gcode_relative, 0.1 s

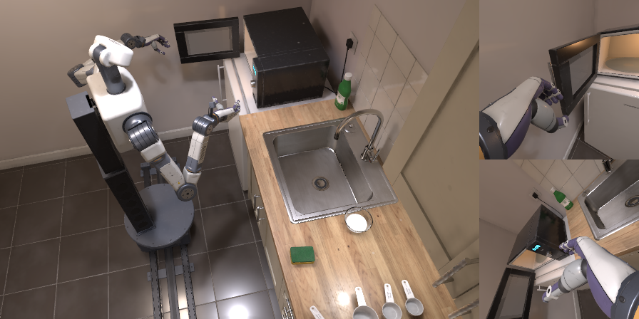R 486 -117 244, 39 91 -16, 85 -42 -30, 96, tips 15 -12 123, 21 106 124, 4 106 125, -13 107 122, -28 104 102. L 409 548 116, 51 -28 -81, -78 -55 -31, 36, tips 14 -21 124, 21 -73 125, 4 -72 125, -12 -73 122, -27 -75 109. Base. Camera 11 -1254 1497, 24 53 -82, 89 -46 -3

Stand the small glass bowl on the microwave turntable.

T2 G91 G1 X5.5 Y-13.2 Z-1.5 A3.9 B-0.5 C-0.9 S36.7
